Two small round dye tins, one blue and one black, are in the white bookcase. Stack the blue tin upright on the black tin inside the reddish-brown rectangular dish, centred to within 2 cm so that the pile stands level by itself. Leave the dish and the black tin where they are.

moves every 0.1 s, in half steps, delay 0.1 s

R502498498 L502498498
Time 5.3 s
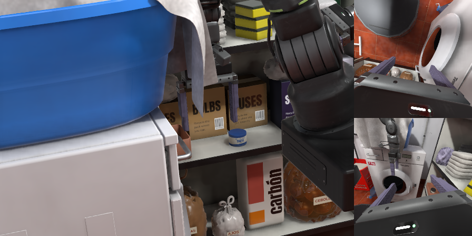C522 R569604626406527478469467589110e663522596 L508637576500600500403500474110e525507521

L501502504500492500500
L503510514502482502500
L508518525503468503500
L512524534505452503496
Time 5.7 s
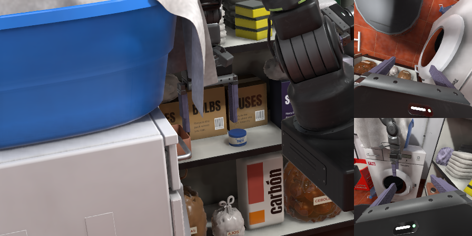C522 R569604626406527478469467589110e663521596 L509639578499600501407500465110e526507524

L511528543507442503500
L512530546507438503500
L513530550509434504500
L513530550511434504497
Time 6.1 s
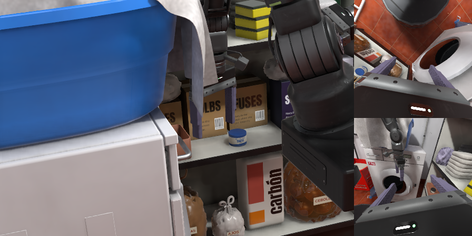C522 R569604626406527478469467589110e663521596 L511646588496600503432500427106e530508539

L515528550513434501500
L515526550513434501500
L514526552513434501500
L514526552515436501496
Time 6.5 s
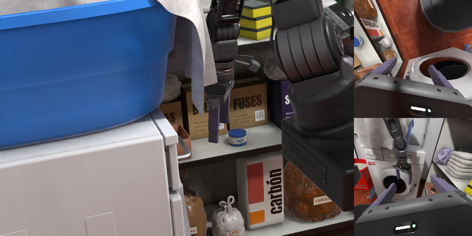C522 R569604626406527478469467589110e663521595 L514652600491599508477506403103e539511554

L516524552517436502500
L516524552518436500500
L516524552520436500500
L516522554522436499495
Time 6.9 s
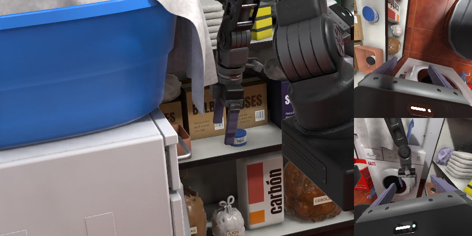C522 R569604626406527478469467589110e663521595 L517658612485598514527518405099e549517566

L516520554524438497500
L516520556526438496500
L517522558528440496500
L519522559529442494495
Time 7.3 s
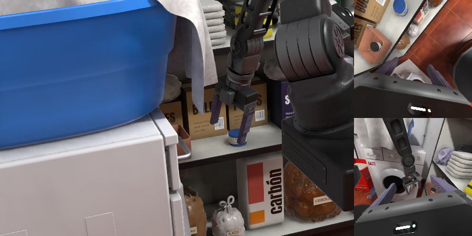C522 R569604626406527478469467589110e663521595 L521664624477595522568532434094e559524574

L518520562533442491500
L519520566537444490497
L519524569540450487500
L520526573544454484500
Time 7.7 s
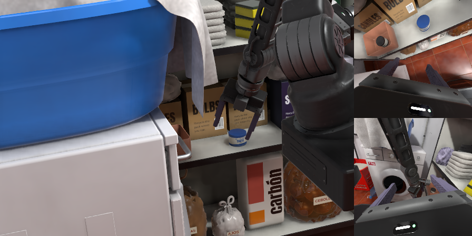C522 R569604626406527478469467589110e663521595 L525669639471589535590537479086e565532580

L520528580549460479500e398546529
L523532587554468474500e386566529
L521532587553478472500e389582525
L520532580549490473500e403590517
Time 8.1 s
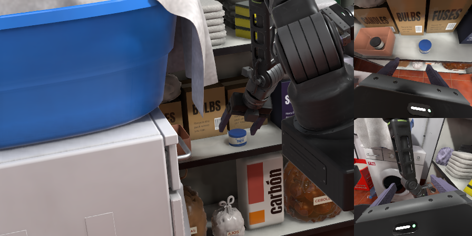C522 R569604626406527478469467589110e663521595 L530677657472577557596521518086e546543587

L516526562540500477500e415584506
L511518543527504482500e425568496
L505508523516504490500e449544493
L502500510
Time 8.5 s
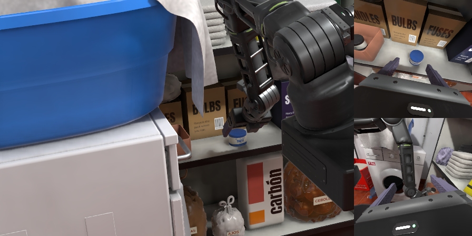C522 R569604626406527478469467589110e663521595 L532683669481565573597501524086e529560589

L502498502504504499500
hold
hold
hold
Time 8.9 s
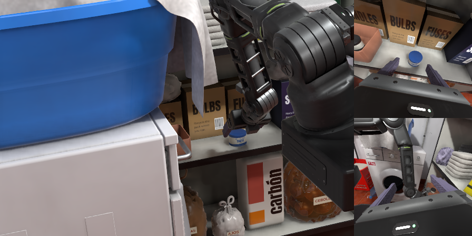C522 R569604626406527478469467589110e663521595 L533683669483563575597500523086e526562588

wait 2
L500496500
hold
L500498498
L500498498
hold
L500500502
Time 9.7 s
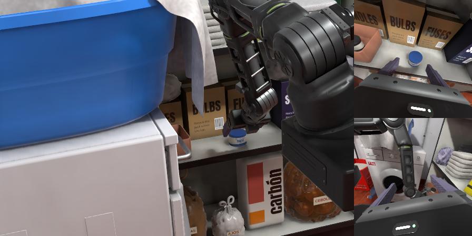C522 R569604626406527478469467589110e663521595 L533682669483563575597500522086e526562588

L499508515e492516500
L498520529e490534502
L496530546500502500500e502546508
L495536552e510552510
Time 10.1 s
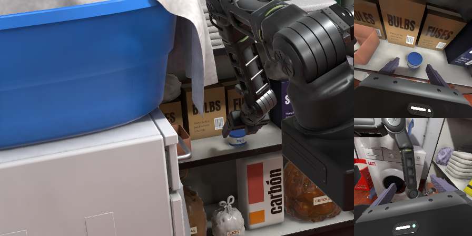C522 R569604626406527478469467589110e663521595 L532686674483564575597500522086e525566588

L496530548500502500500
L496524538
R500498498 L498518529
L498512521
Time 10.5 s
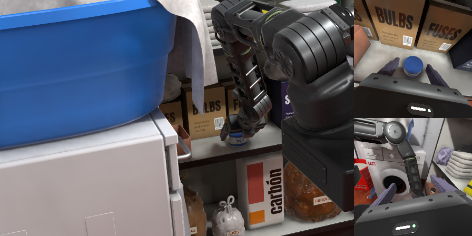C522 R569604626406527478469467589110e663521595 L531693684484564575598500521086e527577590

L498504511
L500500502
hold
hold
L500498498500500500495
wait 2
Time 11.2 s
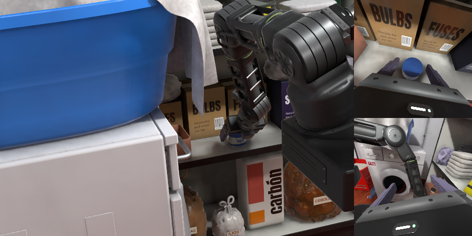C522 R569604626406527478469467589110e663521595 L531694687484564575598500521086e529580591

hold
L500498500500500500495
hold
L500498498500500500495
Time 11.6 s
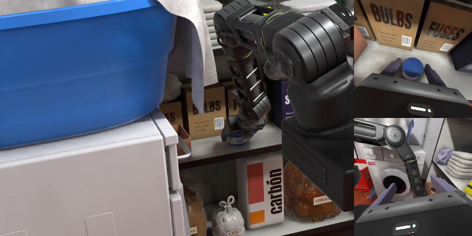C522 R569604626406527478469467589110e663521595 L531694687484564575598500521076e529580591

L500498498
L500498500500500500495
hold
L502498498500500500495
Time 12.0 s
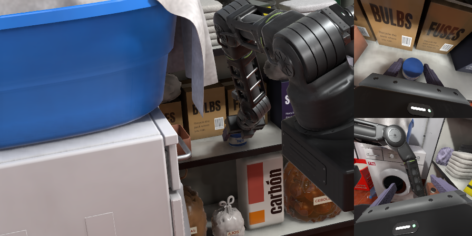C522 R569604626406527478469467589110e663521595 L531694687484564575598500521066e529580591

hold
L500498500500500500495
hold
L500498498500500500495
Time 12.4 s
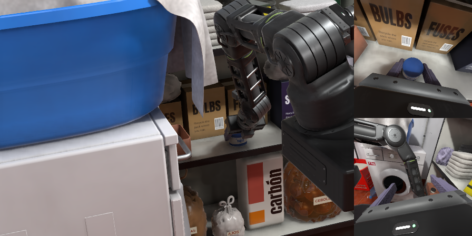C522 R569604626406527478469467589110e663521595 L531694687484564575598500521057e529580591

hold
L500494498502500500495
L500482500
L500464500
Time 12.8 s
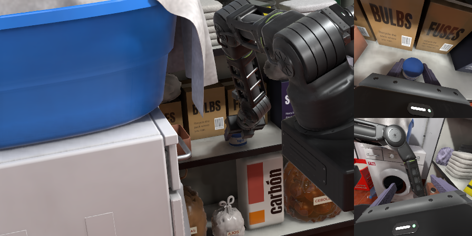C522 R569604626406527478469467589110e663521595 L531694687484564575598500521057e528579591

L498444498
L489430496500498500500e499438496
L468428493498494500500
L444434488498488500500
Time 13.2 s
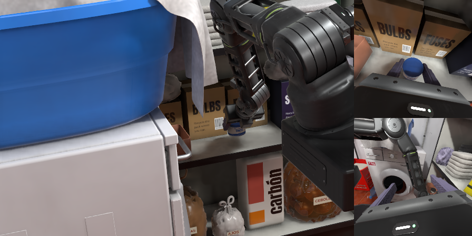C522 R569604626406527478469467589110e663521595 L530683686484563576598500522057e527569590

L425456484500484500500
L414478482500482500500
L418492483500484502500
L431496485500486502500e486500493
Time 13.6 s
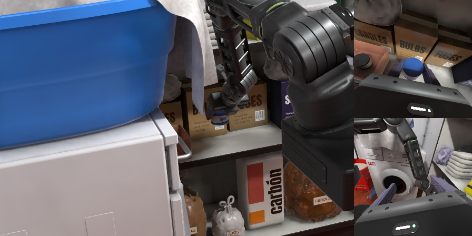C522 R569604626406527478469467589110e663521596 L515673683475564573595500532057e523560586

L450496488502490500500e493498495
L467498491500494500500e493502497
Le496504499
L498498498
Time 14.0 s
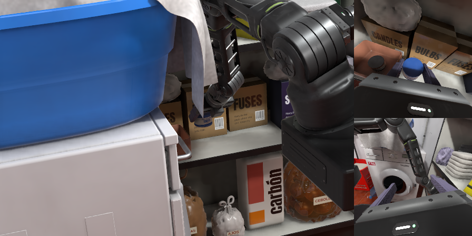C522 R569604626406527478469467589110e663521595 L503673681470564571592500539057e520560584

hold
hold
L483498496502496500500
L461498490502492500500
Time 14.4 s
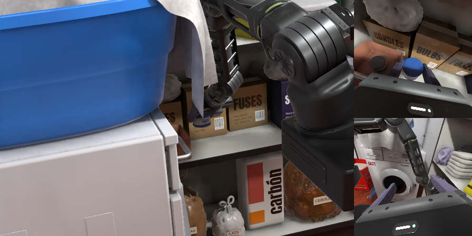C522 R569604626406527478469467589110e663521595 L502673681469564571592500540057e520560584

L437498485500488500500
L418498481500484500500
L405500478500480500500e486506493
L403502476500480500500e487512495
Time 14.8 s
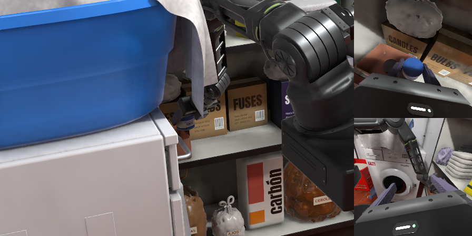C522 R569604626406527478469467589110e663521595 L486673677462564567587500550057e516561582

L418510479500482500500e487520497
L435524482500486500500e488534501
L461532490500492502500e495538503
L480534494500496502500e495542505
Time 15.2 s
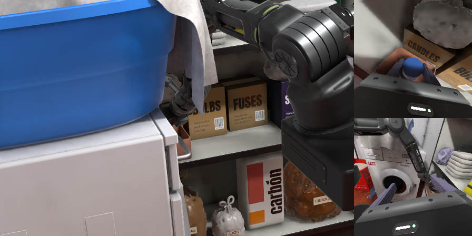C522 R569604626406527478469467589110e663521595 L470677673454564562580500560057e513565581

L493526497e501528504
L500518498
L502510498
hold
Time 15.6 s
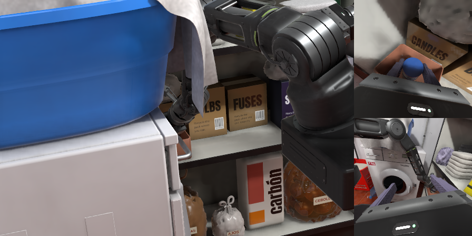C522 R569604626406527478469467589110e663521596 L468683673453563562580500560057e512571582

hold
L502500500500500500529
hold
hold
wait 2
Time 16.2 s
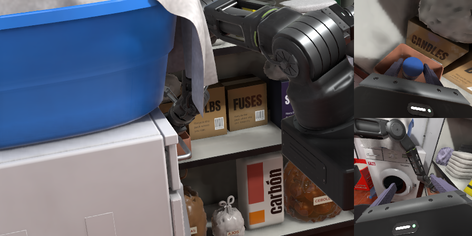C522 R569604626406527478469467589110e663521596 L468683673453564561580500560069e512572582

hold
hold
hold
L505492493
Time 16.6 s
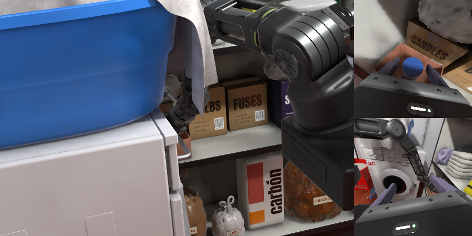C522 R569604626406527478469467589110e663521596 L468683673453563562580500560086e512572582

L511484485
L517472476
L525462466
L536456457500500500504
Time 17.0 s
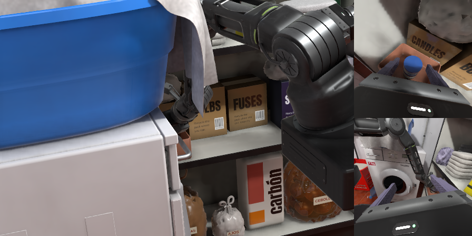C522 R569604626406527478469467589110e663521596 L471679669453563562580500561086e511567581

L543454456500500498500
L550454456500500498514
L560456456498500498500e520438487
L562458458495500497521
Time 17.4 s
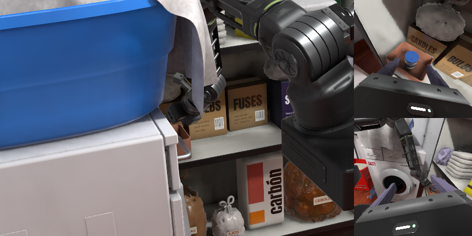C522 R569604626406527478469467589110e663521596 L481669659454564561580499560087e511553577

L555464463
L541472471498500498509
L528480479
L518488488
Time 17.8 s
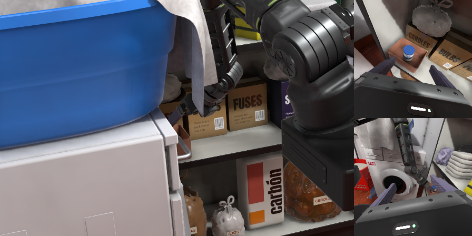C522 R569604626406527478469467589110e663521596 L492662652455566560580499560110e515542574

L509494496
hold
hold
hold
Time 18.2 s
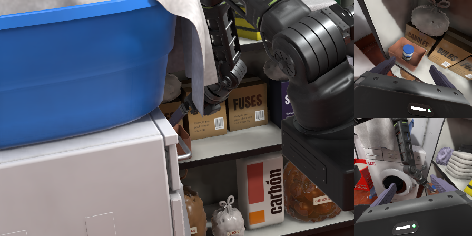C522 R569604626406527478469467589110e663521596 L494661651455566560580499560110e515541573

hold
hold
hold
hold
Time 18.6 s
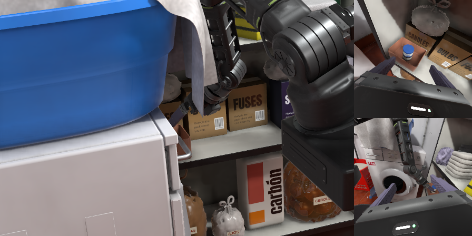C522 R569604626406527478469467589110e663521595 L494661651455566560580500560110e515541573

hold
